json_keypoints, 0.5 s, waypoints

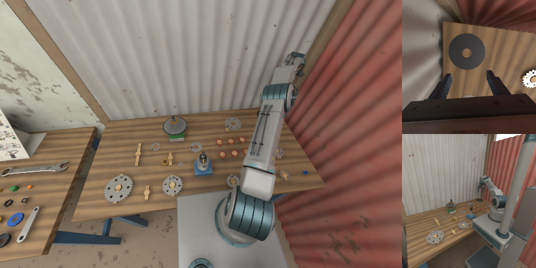R 652 -393 166, 1 1 -100, -98 -21 -1, 71. Base. Head -7 52. Camera -2 141 730, 61 -7 -79, -12 -99 0
{"arm": {"points": [651.3, -393.6, 285.9, 696.6, -383.0, 166.3, 607.7, -402.3, 165.5]}, "base": [0.0, 0.0, 0.000], "head": [-0.119, 0.914]}

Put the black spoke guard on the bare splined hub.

{"arm": {"points": [626.7, -427.8, 162.8, 666.0, -404.8, 42.8, 587.7, -451.1, 42.7]}, "base": [-0.2, 0.0, 0.000]}
